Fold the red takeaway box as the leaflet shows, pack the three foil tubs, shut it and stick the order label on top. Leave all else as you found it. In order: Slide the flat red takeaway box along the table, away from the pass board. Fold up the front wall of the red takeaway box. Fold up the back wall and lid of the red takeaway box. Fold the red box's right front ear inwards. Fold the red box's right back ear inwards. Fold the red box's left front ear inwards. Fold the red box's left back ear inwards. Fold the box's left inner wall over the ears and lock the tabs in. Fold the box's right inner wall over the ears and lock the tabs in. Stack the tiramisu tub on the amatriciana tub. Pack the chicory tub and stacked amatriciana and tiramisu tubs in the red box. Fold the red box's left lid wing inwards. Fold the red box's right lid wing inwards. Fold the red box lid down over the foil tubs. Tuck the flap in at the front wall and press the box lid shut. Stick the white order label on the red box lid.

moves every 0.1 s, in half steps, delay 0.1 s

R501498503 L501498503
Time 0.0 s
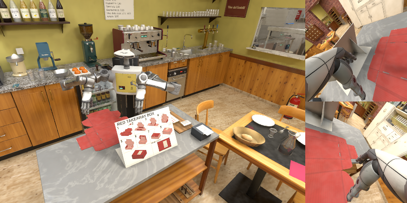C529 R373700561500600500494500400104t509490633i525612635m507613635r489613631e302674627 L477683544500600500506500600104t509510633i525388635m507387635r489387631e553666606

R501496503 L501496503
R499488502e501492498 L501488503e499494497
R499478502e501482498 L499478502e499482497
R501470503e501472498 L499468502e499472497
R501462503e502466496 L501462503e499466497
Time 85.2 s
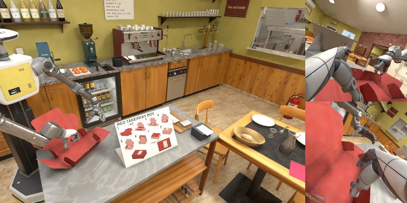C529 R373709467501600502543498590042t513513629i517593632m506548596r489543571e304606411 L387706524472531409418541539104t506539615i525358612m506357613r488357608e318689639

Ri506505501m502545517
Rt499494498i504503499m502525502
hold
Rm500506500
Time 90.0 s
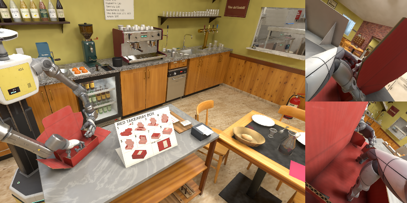C529 R373731468502600502544497590104t509490633i526612635m506613635r489543571e305626414 L376716501456528415417522551094t508514630i524404636m507403635r493408631e330689627

Lt499496501i500502500m500503500r496500500
Rm502500501 Lt499496501i500503500m500503500
Lt499496501r496500500
Lt499497501i500502500m500502500
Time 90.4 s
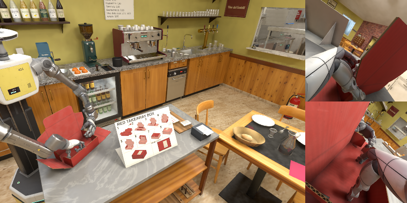C529 R373731468502600503544497590104t509490633i526612635m506613635r489543571e305626414 L376716501455528415417522551088t509511631i524407636m507406635r493411631e330689627

Lt499499501r496500501
Lt499500501r496500501
Lt499502500i500499500
hold
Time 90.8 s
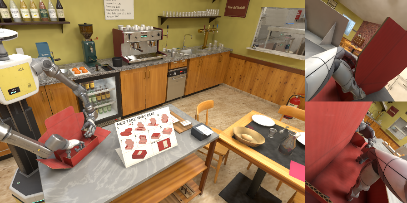C529 R373731468502600503544497590104t509490633i526612635m507613635r489543571e305626414 L376716501455528415417522551086t509510632i524409636m507407635r493412631e330689627

Lt500501499i501498500
hold
Rm502500501 Lt500501500
Li500499500
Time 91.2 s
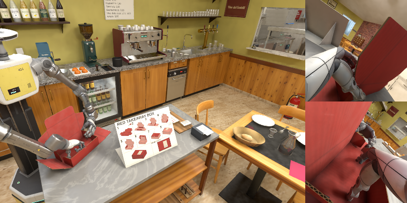C529 R373731468502600503544497590104t509490633i526612635m507613635r489543571e305626414 L376716501456528415417522551089t509512631i525407636m507407635r492412631e330689627

Rm503500500
hold
R495508502i500498501m502499500 Lm500499500
R496476500t501505501i500494501m500495500
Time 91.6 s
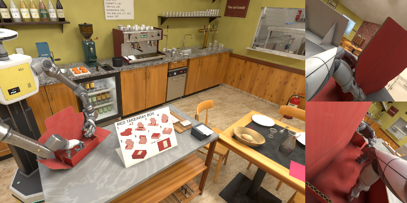C529 R373731468502600503544497590104t509490633i526612635m507613635r489543571e305626414 L376716501456528415417522551090t508513631i525407636m507407635r492412631e330689627

R497432501t501508501i500490501m499492501
R500398500t501509500i500489500m499490500 Li500501500m500501500r496501500
R498390499t502509500i500491499m499489500
R494392490503500499500t502509500i500491500m500489500
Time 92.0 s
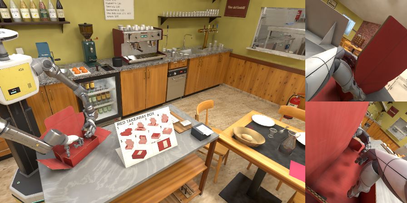C529 R373719468502600502543497590089t510498634i526602636m507606636r489543571e305615412 L376716501455528415417522551090t508513631i525407636m507407635r492412631e330689627

R489400474508500497500t502510500i500491500m500489500
R475424447516500495500t502511500i500489500m500489500
R460454419525500490500t502510500i500490500m500489500
R450480400529500488500t501508500i500496500m500495500
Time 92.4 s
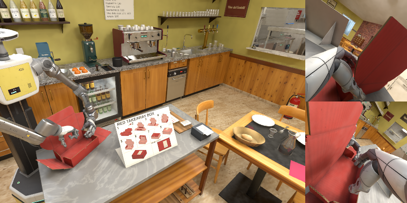C529 R371698463504600507543491590064t512510634i526589636m507591636r489543571e296601405 L376716501455527415417522551090t508513631i525407636m507408635r492412631e330690627

R448490395531500487500t500503500i500497500m500495500
R450496396531500487500t500503500e409552454
R450504396529500488500t500507499i499494499m500494499r500500499
R451514399528500489500t500499500i500499500m500499500r500501500
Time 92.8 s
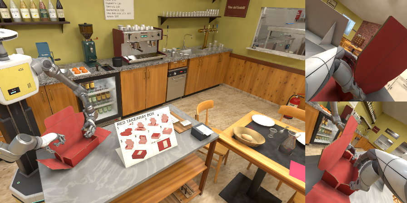C529 R360694442514595528541468585050t513517634i526584636m507584636r489543571e274611392 L376716501455528415417522551090t508513631i525407636m507408635r492412631e330689627

R451526399526500489500t500499500i500501500m500501500r500500501
R453536402524500488500r500500501
R456544406523500489500
R468534434516500495500
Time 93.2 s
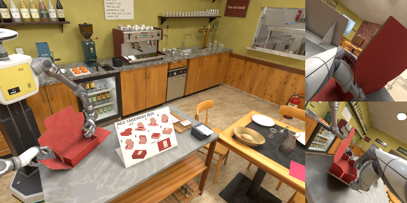C529 R350698422522586546537449578048t513518634i526583635m507583635r489543572e262622388 L376716501455528415417522551090t508513631i525407636m507408635r492412631e330689627

R485516472
R496504498500502500500
hold
R499500502500500500500
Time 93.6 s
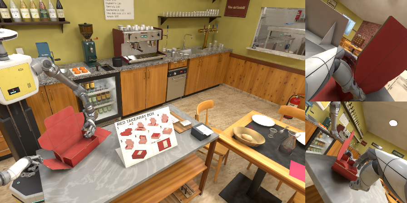C529 R346702413525582552536442574048t513518634i526583635m507583635r489543572e261628389 L376716501455528415417522551090t508513631i525407636m507408635r492412631e330689627

hold
hold
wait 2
R501500503
R503502504
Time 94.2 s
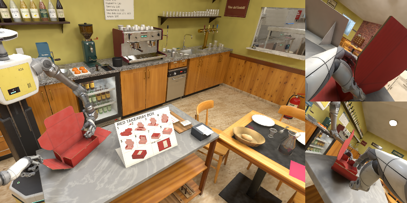C529 R346702413525582552536442573048t513518634i526583635m507583635r489543572e261628389 L376716501455528415417522551090t508513631i525407636m507408635r492412631e330689627

hold
hold
R500506500
R497542496
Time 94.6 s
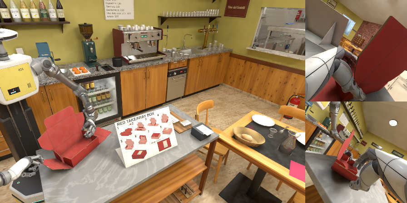C529 R347703414525582552536442573048t513518634i526583635m507583635r489543572e261629389 L376716501455528415417522551090t508513631i525407636m507408635r492412631e330689627

R496580495503502499500e527558523
R499586506e529566526
R507562522
R517518538
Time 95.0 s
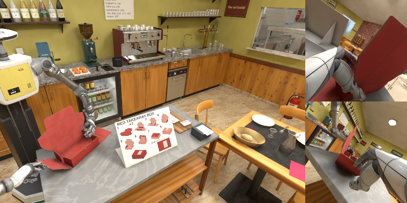C529 R346716413526581553536441572048t513518634i526583635m507583635r489543572e265639393 L376716501455528415417522551090t508513631i525407636m507408635r492412631e330690627

R522482549
R525462553501500498500
R524462555
R525466556504500497500
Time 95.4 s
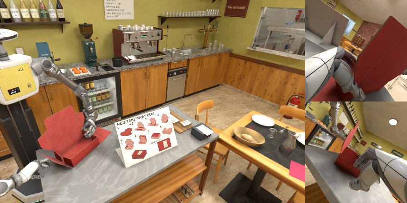C529 R351716422526581553536441572048t513518634i526583635m507583635r489543572e266638393 L376716501455528415417522551090t508513631i525407636m507408635r492412631e330690627

R526472558505500498500
R527482561506500496500
R527492561509500496500
R527502561510500494500
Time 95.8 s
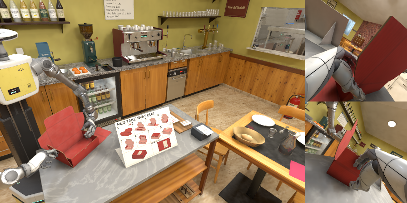C529 R357710435527578556535438570048t513518634i526583635m507583635r489543572e268637393 L376716501455528415417522551090t508513631i525407636m507408635r492412631e330690627

R526510558507500495500e530526520
R526516551500500500500
R522520545491500504500
R516516535479500510500
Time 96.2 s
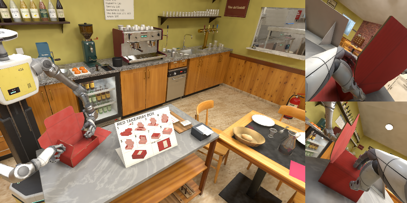C529 R362711446529575559533434567046t513518634i525580635m507582635r489543572e273641396 L376716501455528415417522551090t508513631i525407636m507408635r492412631e330689627

R509510522470500514500i500502500m500502501
R506504514467502517500
R505506512465500516500m500502501
R505508512465500516500m500503501
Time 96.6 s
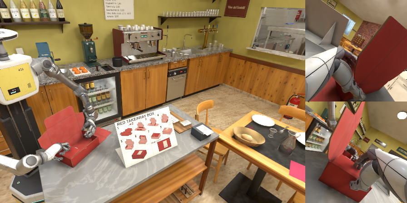C529 R365715451522587544539451578048t513518634i526583635m507582635r489543572e278634397 L376716501455528415417522551089t508513631i525407636m507408635r492412631e330690627

R505512512467500517500i500499500 Li500485500m500485500r497480500
R503514511467500517500m500502501
R503514508465500516500
R502514510465500516500 Lt500498501i500499500
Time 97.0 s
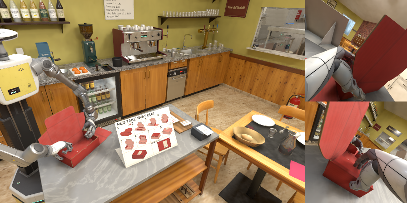C529 R365717452511597522543476587049t513518634i526583635m507584635r489543572e286623399 L376717501455528415417522551101t508513631i525395636m507396636r492396631e330690627

R503512508467500517500m500499501 Lt500489502i499506501m500502500
R502508505478500511500 Lt500477504i499513502m499506501
Rm500498500 Lt500474503i499514502m499508501
Lt499489501i500505501m500503500
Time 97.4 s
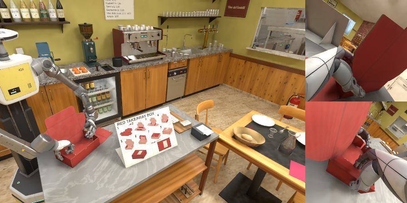C529 R366720453500600500545500589049t513518634i526583635m507585636r489543572e298611406 L376717501455527415417521551089t510502634i524399637m507395635r492393631e330690627

Ri500501500 Lt497503500i500511498m500514499r497521501
Rm500498500 Lt497511499i500507498m500512499
Lt497511499i500489499m500493500r499495500
Rt500502500i500498500m500499499 Lt499504499i501482500m500485500
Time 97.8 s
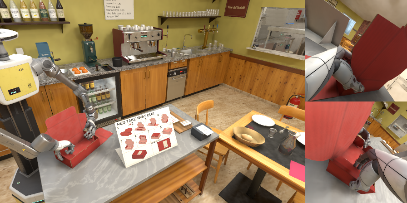C529 R366720453500600500545500589049t513518634i526583635m507584636r489543572e298611406 L376717501455527415417521551070t511497635i524414636m506409635r489408632e330690627

R497498496t501505500i500495500 Lt499502500i501485500m500486500
R496500494t500501500 Lt499502500i500494499
R496500494t500505500i500498500m500497500r500500499 Lm500498500
R496500495500502500500t500507499i499497500m500496500r500500498 Lt499498500i500501500
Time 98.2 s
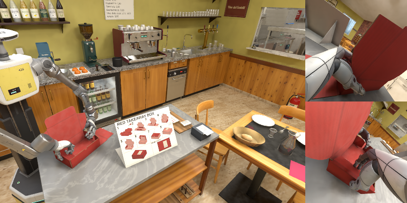C529 R366720452500600500545500589047t513519634i526582635m507584635r489543572e298611406 L376717501455527415416520551093t510503635i525395636m506394636r489392632e330690627

R496498495t500508499m500496499r500500497 Lt500493501i500503501m500502500
R496498494500502500500t500507499i500496499m500495499r500500497 Lt500489501i500506501m500503500
R496498494t500506499i500495499m500495499r500501498 Lt499493501i500504501
R496500494t500505499 Lt499498500i500501500
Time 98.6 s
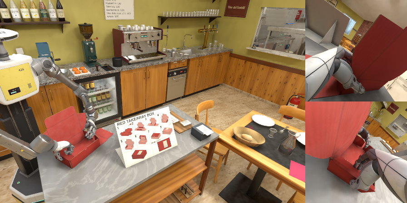C529 R365720451500600500546500589042t514523634i525580635m507581635r489543569e297611405 L376717501454527415416520551085t511498636i525398637m506395636r489392631e330690627

R496500495500502500500t499505500m500496500r500500499 Lt498511498i500493499m500497500
R496498494t499505500i500497500r500500499 Li500493498r499500500
R496498494498502499500t499504500i500497500m500496500 Lm500497500
Rt499505499i500496500m500495499
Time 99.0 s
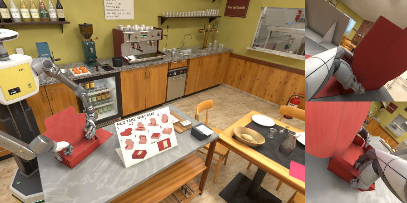C529 R365720450500600501547500588037t514525634i525578635m507579635r489544567e296611405 L376717501454527415417520551093t510503635i525394636m506394636r489391631e330690627

Rt499505499i500495500m500494499
Rt499506499
R497498501t499506499
Rt499508498i499496499m500496499 L500500500
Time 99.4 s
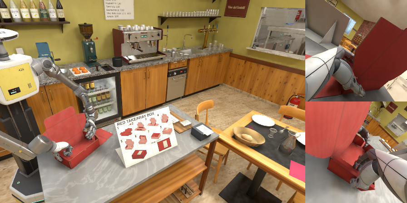C529 R365720449500600500547500588033t515526634i526575636m507576635r489544567e296611404 L376717501454527415417520551097t509506634i525392635m507393636r489391631e330690627

R496498498t499510498i499495499m500495499r500500499
R496498495500502500500t499511498i499495499
R496500495t499511498i500495499m500495499r500501498 L498500499
R496500495t498511497i500494498m500494498
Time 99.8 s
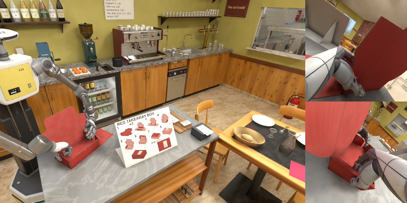C529 R364720449500600500548500588028t515529634i525573635m507574635r489544566e295611404 L377717501455527415416520551097t509506634i525392635m507393636r489391631e330690627

R498498495t498511497i500493498m500493498
Rt498512497i499493499r500500499
R498498499500502500500t497512497i499493499m499494499
Rt497513497i499493499m499494499r500500498 Lr499501500
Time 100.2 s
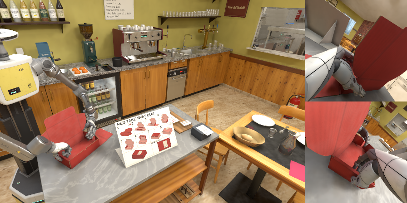C529 R364720448500600500548500588021t516533633i526570634m507570634r489545565e295611404 L377718501455527415416520551097t509506634i525392635m507393636r489391631e330690626

Rt497514496i499492498m500494498
Rt497516495i499492498m500493498
Rt497516495i499491498m500493498r500501499
Rt497516495i499491498m499493498
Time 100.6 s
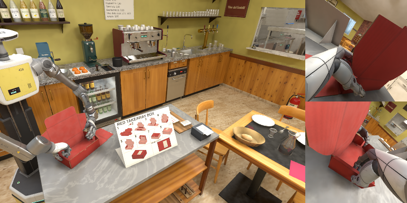C529 R364720448500600500549500587015t516536633i525567635m507567634r489545563e294611403 L377718501455527415416520551097t509506634i525392635m507393636r489392631e330690626

Rt496516494i499490497m499492497r500501499 Lr499499500
R497498501t496517494i499490497m500491497r500500499
R497496501t496517494m500492497 L499500502
R497496501t495517494i498490497r500500499
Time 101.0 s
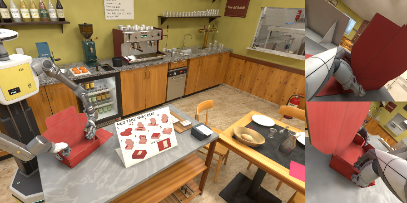C529 R364720448500600500549500587010t517539632i526565635m506565634r489546562e294611403 L377718501455527415417520551097t509506634i525392635m507393636r488392631e330690626

Rt495517494m499492497
Rt495517494i498490497
Rt494517494
Rt494517494i499489496m500491496
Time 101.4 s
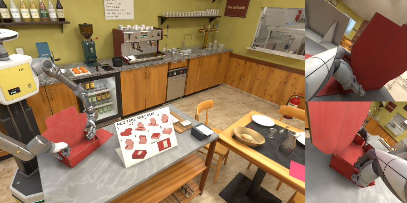C529 R364720448500600500549500587009t517539632i525565635m506564634r489546561e294611403 L377718501455527415417520551097t509506634i525392635m507393636r488391631e330690626

Rt494517494 L501498498500500500500
Rt493517493i498489496 L504496497499500497500
Rt493517493 L505494496496500494500
Rt493517493 L505494496496500494500r500501500
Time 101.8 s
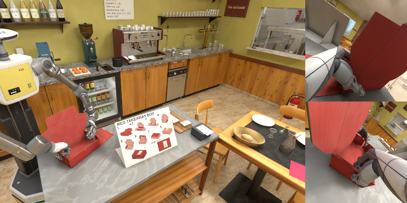C529 R364720448500600500549500587008t517540633i526564635m507564634r489546561e294611403 L377718501455527415417521551097t509506634i525392635m507393636r488391631e330690626

Rt492517493 L505494496498500495500r501500500
Rt492517493 L507494495499500493500
R497498501t492517494 L505496494498500495500t500500499
Rt492517494 L503498495
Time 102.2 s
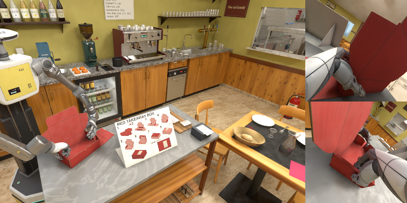C529 R364720448500600500549500587008t517540632i525564635m507563634r489546561e294611403 L379717500456528415418526551097t509506634i525392635m507393636r489391631e329692624

Rt492517494 L501498498499500497500
Rt492518493 L500496500
Rt492518493
Rt492518493m499492497
